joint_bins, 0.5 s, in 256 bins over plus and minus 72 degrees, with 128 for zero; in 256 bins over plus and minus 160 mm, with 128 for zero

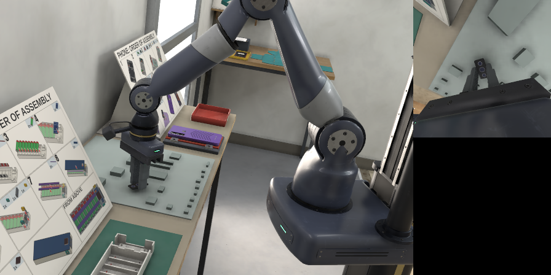R joints 11 43 91 1 46 -46, 503 -82 22, 0 1 -100, 57 -82 -1, 21. Torso joints 525. Base. Camera 589 927 584, -21 -90 -39, -98 17 14

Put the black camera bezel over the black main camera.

149 121 131 128 133 136 38 128 128 128 128
